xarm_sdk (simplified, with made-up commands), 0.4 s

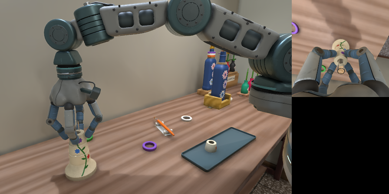R 667 247 125, 0 0 -100, 76 65 0, 40, tips 0 -28 157, 29 0 157, 0 31 157, -30 0 158. Base. Camera 260 538 379, 50 -81 -30, -85 -53 0
arm.set_servo_cartesian([667.4, 247.2, 125.1, -179.9, 0.0, 130.2])
arm.set_gripper_position(211)
arm.move_thumb(0.0, -28.1, 157.1)
arm.move_index(29.3, 0.0, 157.4)
arm.move_middle(0.0, 30.7, 157.2)
arm.move_ring(-29.7, 0.0, 157.6)
base.move(0.0, 0.0, 0.0)

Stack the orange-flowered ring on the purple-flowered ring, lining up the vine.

arm.set_servo_cartesian([663.3, 243.6, 176.7, -179.9, 0.0, 130.3])
arm.set_gripper_position(272)
arm.move_thumb(0.0, -35.1, 157.1)
arm.move_index(35.3, 0.0, 157.4)
arm.move_middle(0.0, 34.9, 157.1)
arm.move_ring(-35.7, 0.0, 157.6)
base.move(0.2, 0.0, 0.0)
